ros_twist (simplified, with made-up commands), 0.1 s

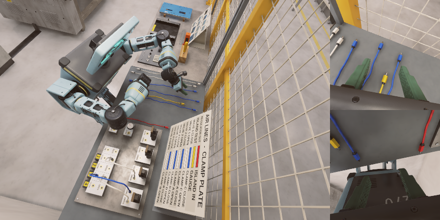R 278 7 125, -54 -16 -82, 26 -97 2, 57. L 640 221 157, 66 28 -69, 38 -92 0, 57. Base. Camera 713 -548 1062, -13 51 -85, 90 42 11

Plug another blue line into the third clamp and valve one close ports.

right_twist: {linear: {x: -0.091, y: 0.129, z: -0.093}, angular: {x: -0.09, y: 0.49, z: -0.07}}
right_gripper: {position: 0.057}
left_twist: {linear: {x: 0.181, y: -0.042, z: -0.143}, angular: {x: 0.09, y: -0.22, z: -0.31}}
left_gripper: {position: 0.057}
cmd_vel: {linear: {x: 0.000, y: 0.000}, angular: {z: 0.00}}
